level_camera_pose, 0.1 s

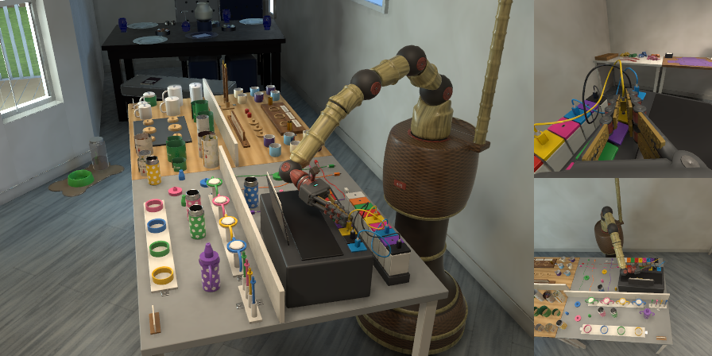R 235 893 1421, 60 21 -77, -79 -1 -61, 11. Base. Camera 1102, -1 47 89, 100 1 0
R559723605560521423421499439011 B500500500

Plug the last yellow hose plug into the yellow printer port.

R559724605560521422421499439000
